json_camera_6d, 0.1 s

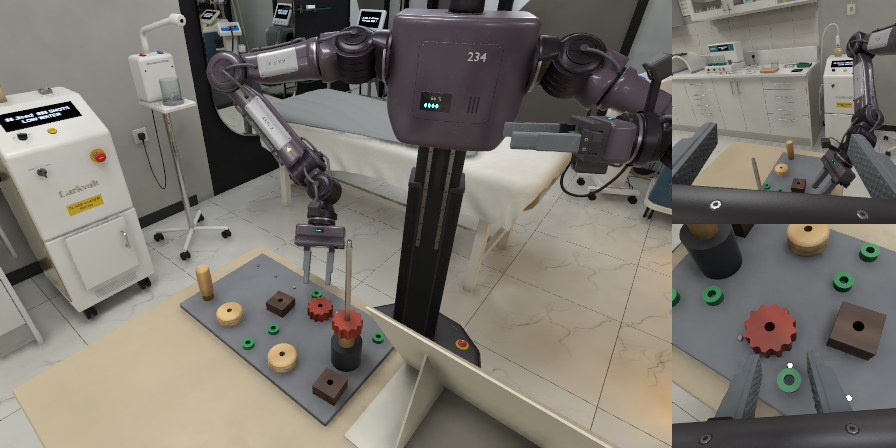R -42 124 884, -7 98 -16, -100 -6 8, 38. L 248 -123 540, -95 -11 29, 31 -33 89, 110. Base. Camera 1448, 1 -84 -54
{"right": {"position": [-0.042, 0.124, 0.884], "rotation": [-0.067, -0.168, -0.983, -0.995, -0.060, 0.078], "gripper": 0.038}, "left": {"position": [0.248, -0.123, 0.540], "rotation": [0.002, -0.939, -0.343, 0.305, -0.326, 0.895], "gripper": 0.110}, "base": [0.000, 0.000, 0.000]}

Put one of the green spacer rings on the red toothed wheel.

{"right": {"position": [-0.045, 0.129, 0.891], "rotation": [-0.066, -0.169, -0.983, -0.995, -0.060, 0.077], "gripper": 0.038}, "left": {"position": [0.248, -0.122, 0.539], "rotation": [0.001, -0.940, -0.343, 0.305, -0.326, 0.895], "gripper": 0.110}, "base": [0.000, 0.000, 0.000]}
